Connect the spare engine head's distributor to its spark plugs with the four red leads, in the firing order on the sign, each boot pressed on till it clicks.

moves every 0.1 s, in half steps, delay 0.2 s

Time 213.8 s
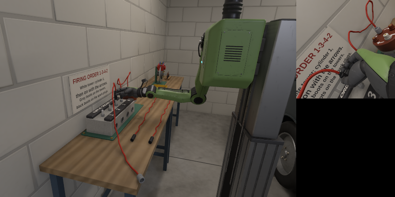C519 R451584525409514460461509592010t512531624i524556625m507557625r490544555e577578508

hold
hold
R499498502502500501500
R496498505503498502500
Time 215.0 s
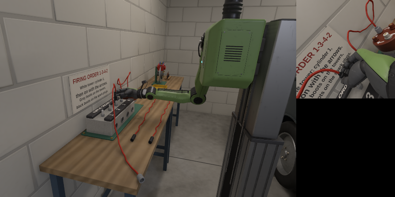C519 R451585525409513460460507592012t512531624i525556625m507558626r490544555e576578508

R501512498
R501514498
R500516500
R500518500
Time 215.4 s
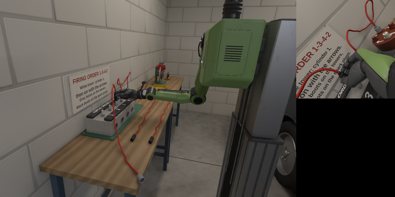C519 R451586525409513460460507592012t514530624i525557625m507558625r490544555e576578507

R500522500
R498518499
R501516498
hold
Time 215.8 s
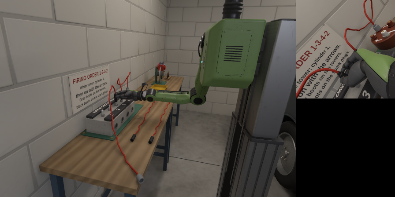C519 R451589526409513460460506592012t515530625i525557625m507558625r490544555e575579506

Rt504530488
R498508499
hold
hold
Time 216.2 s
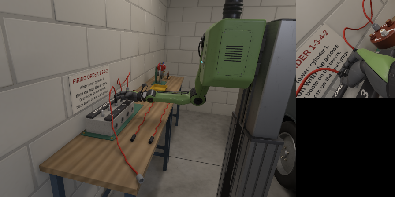C519 R451589526409513460460506591012t515530625i525557625m507558625r490544555e576579506

R500500497t502516496i498493498m499492497
R500494497t501500500i500499500m500499500
R498494499501500498500t500498500i500502500m500501500
R500494497t501498500i500503500m500503500
